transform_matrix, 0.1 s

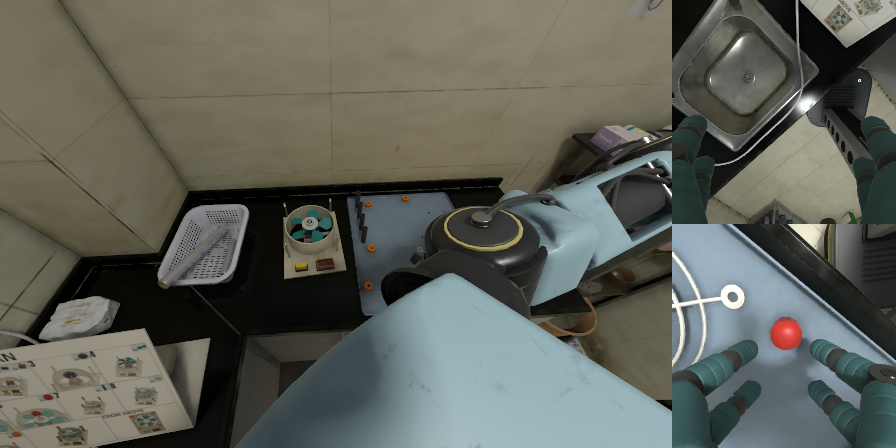R 109 -431 57, 0 0 -100, 11 99 0, 38, tips 19 -27 131, 19 27 131, -19 27 131, -19 -27 131. L 230 392 442, 0 0 -100, 0 -100 0, 112, tips 19 66 131, 19 -66 131, -19 -66 131, -19 66 131. Base. Head -48 51. Camera 101 -56 711, 42 -46 -78, -74 -67 0
right matrix: -0.994 0.108 0.003 0.109 0.108 0.994 -0.002 -0.431 -0.003 -0.002 -1.000 0.057; gripper: 0.038; thumb: 0.019 -0.027 0.131; index: 0.019 0.027 0.131; middle: -0.019 0.027 0.131; ring: -0.019 -0.027 0.131
left matrix: 1.000 0.000 -0.001 0.230 0.000 -1.000 0.000 0.392 -0.001 0.000 -1.000 0.442; gripper: 0.112; thumb: 0.019 0.066 0.131; index: 0.019 -0.066 0.131; middle: -0.019 -0.066 0.131; ring: -0.019 0.066 0.131
base: 0.000 0.000 0.000
head: -0.837 0.896

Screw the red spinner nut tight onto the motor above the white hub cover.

right matrix: -0.994 0.109 0.004 0.109 0.109 0.994 -0.002 -0.431 -0.004 -0.002 -1.000 0.055; index: 0.019 0.028 0.131; middle: -0.019 0.028 0.131
